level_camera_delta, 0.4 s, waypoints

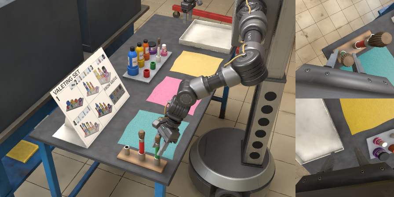R 248 918 2021, 0 100 0, -53 0 -85, 59. L 40 1011 997, -39 91 -17, -41 0 91, 40. Base. Camera 1110, 0 60 80, 100 0 0

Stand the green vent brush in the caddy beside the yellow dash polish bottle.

R500500500 L500500500500500500495
